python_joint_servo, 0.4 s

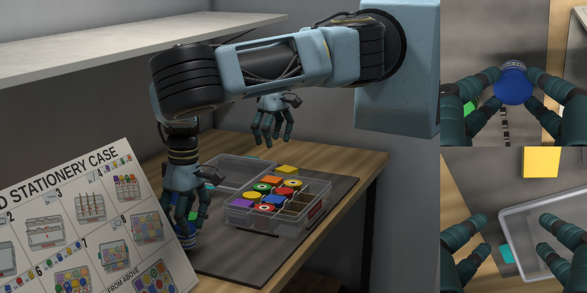R joints 80 53 -95 98 82 -77 -34, 482 -245 110, 0 0 -100, 18 98 0, 52, tips 19 -34 131, 19 34 131, -19 34 131, -19 -34 131. L joints 85 64 -112 116 75 -68 -32, 397 255 72, 1 0 -100, -3 100 0, 24, tips 19 19 131, 19 -20 131, -19 -20 131, -19 20 131. Torso joints 729. Base. Camera -291 1129 580, 54 -79 -30, -83 -56 -1
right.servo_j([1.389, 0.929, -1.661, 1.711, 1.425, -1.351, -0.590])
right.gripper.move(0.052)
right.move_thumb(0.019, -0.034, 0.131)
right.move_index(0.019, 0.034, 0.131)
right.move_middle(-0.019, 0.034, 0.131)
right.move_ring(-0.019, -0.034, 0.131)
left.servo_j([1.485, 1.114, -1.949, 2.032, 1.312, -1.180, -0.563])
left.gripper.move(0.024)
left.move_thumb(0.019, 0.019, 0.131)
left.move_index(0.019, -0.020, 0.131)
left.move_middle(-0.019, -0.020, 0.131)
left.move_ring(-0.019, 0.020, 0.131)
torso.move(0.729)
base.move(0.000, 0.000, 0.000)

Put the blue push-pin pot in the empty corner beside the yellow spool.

right.servo_j([1.388, 0.929, -1.661, 1.710, 1.425, -1.351, -0.591])
right.gripper.move(0.053)
right.move_ring(-0.019, -0.033, 0.131)
left.servo_j([1.630, 1.102, -1.904, 2.160, 1.427, -1.322, -0.469])
left.gripper.move(0.009)
left.move_thumb(0.019, 0.012, 0.130)
left.move_index(0.019, -0.011, 0.128)
left.move_middle(-0.019, -0.010, 0.128)
left.move_ring(-0.019, 0.011, 0.128)
